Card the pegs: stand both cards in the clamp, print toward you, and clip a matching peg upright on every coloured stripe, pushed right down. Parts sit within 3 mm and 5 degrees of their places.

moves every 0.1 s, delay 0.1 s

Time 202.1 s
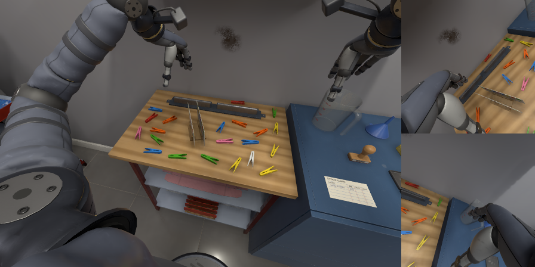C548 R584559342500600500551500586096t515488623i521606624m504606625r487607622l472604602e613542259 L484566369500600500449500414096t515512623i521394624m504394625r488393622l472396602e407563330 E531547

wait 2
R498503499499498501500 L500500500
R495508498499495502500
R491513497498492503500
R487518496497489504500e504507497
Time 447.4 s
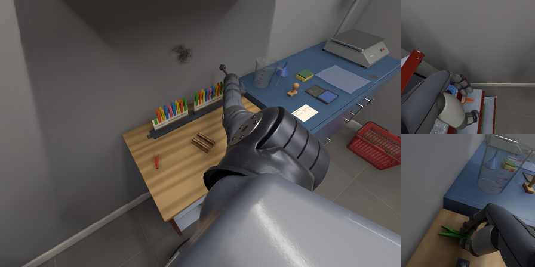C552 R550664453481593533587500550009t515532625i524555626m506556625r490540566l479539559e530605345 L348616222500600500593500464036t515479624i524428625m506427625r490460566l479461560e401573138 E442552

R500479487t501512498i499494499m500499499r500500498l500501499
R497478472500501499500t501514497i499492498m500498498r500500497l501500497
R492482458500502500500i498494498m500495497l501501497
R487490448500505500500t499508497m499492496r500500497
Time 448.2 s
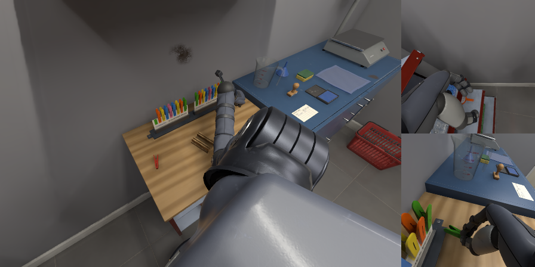C552 R542655418486593535593500538000t516538623i523548624m506557625r490540561l479540555e521628316 L348616222500600500593500464036t515479624i524428625m506427625r490460566l479461560e401573138 E442552

R483502439499510500500t498508498r500501497l500501498e481512448
R485508446499507500500e492509451
R487517456e511509456
R492521471500501500500t498509497r500501498l500501498e524507469
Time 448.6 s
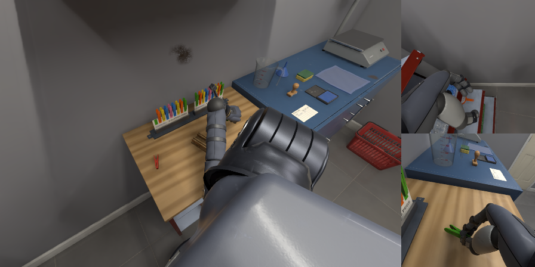C552 R535657394490593536597500526000t516538624i523548624m506556625r490541558l478541553e514634294 L348616222500600500593500464036t515479624i524428625m506427625r490460566l479461560e402573138 E442552

R497520487e524504485
R499514496e515501496
R499506500t502509497i499497499m500496499r499501499e506500500
hold
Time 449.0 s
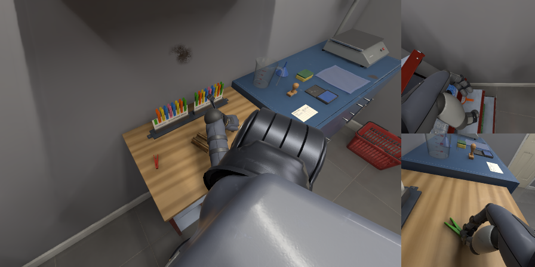C552 R534663389491592537597499525000t515541623i523549625m506555624r490542556l478542551e522636285 L348616223500600500593500464036t515479624i524428625m506427625r490460566l479461560e401573139 E442552

hold
Rr500501500e503500501
R499504501t500503499i500499500m500498499r500500501l500500501e508500502
Rt500492501i502510501m501507500r500500503l500500503e509500502
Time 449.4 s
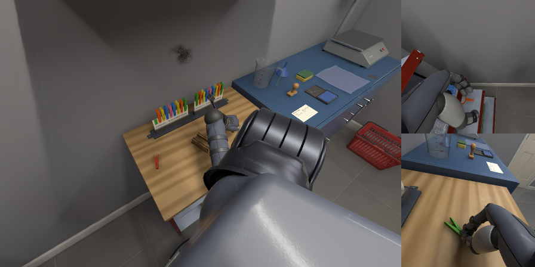C552 R534663388491592537597500525000t515541623i523549625m506556625r490543556l478542551e524636286 L348616223500600500593500464036t515479624i524428625m506427625r490460566l479461560e402573139 E442552

R500502501t500482501i502521501m501515500r500498508l500499505e510500503
R500496501t500480502i501523501m500517501r500498505l501498507e513500505
R500488502499500500500i500521500m500514501r500499503l501498505e517499510
R499476508498499500500i499510499m500506500r500500502e521496523
